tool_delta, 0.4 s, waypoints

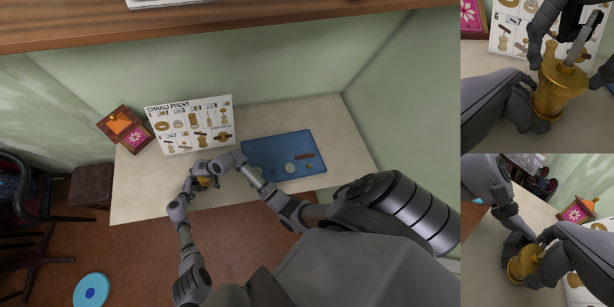R -135 810 195, 0 100 0, -99 0 15, 67, tips 14 5 124, 24 87 126, 5 87 125, -11 40 59, -27 38 55. L -151 902 188, 65 70 30, 49 -8 -87, 42, tips 15 -8 124, 24 -85 126, 5 -45 63, -12 -43 56, -28 -40 51. Base. Camera 913, 0 93 36, 100 0 0

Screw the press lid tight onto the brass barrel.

R499501501500500427505t500498500i500503500m500503500r500500500l500500500 L500500500500500500485t504469495i497530494m500500500r500500499l500500500 B500500500
